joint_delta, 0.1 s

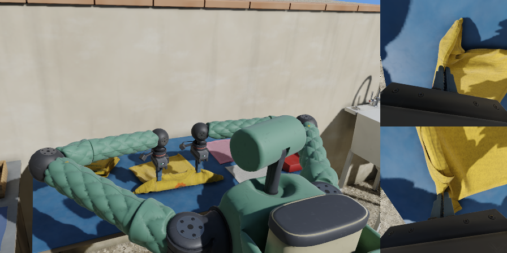R joints 99 38 -98 113 96 -85 -16, 692 -75 878, -2 0 -100, 100 0 -2, 4. L joints 102 43 -102 115 97 -83 -19, 686 132 876, -3 0 -100, 100 0 -3, 4. Torso joints 521. Base. Camera -539 533 1736, 83 -37 -41, -39 -92 5

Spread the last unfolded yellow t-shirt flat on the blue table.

R513515495558456517545496 L512517497558448517547496
